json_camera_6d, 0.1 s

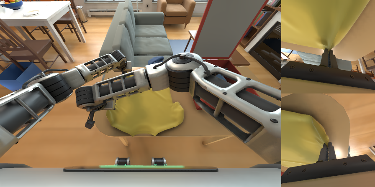R -163 69 516, 1 27 96, -100 0 1, 4. L -108 -150 702, 0 10 99, -100 0 0, 3. Base. Head 0 54. Camera 513, 0 -58 -81
{"right": {"position": [-0.163, 0.069, 0.516], "rotation": [-0.006, 0.963, -0.271, -1.000, -0.004, 0.008], "gripper": 0.004}, "left": {"position": [-0.108, -0.150, 0.702], "rotation": [-0.002, 0.995, -0.103, -1.000, -0.002, 0.005], "gripper": 0.003}, "base": [0.000, 0.000, 0.000], "head": [0.001, 0.950]}

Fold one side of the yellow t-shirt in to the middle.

{"right": {"position": [-0.147, 0.058, 0.501], "rotation": [-0.005, 0.962, -0.272, -1.000, -0.003, 0.011], "gripper": 0.002}, "left": {"position": [-0.102, -0.156, 0.695], "rotation": [-0.001, 0.995, -0.102, -1.000, -0.001, 0.004], "gripper": 0.001}, "base": [0.000, 0.000, 0.000], "head": [0.001, 0.949]}
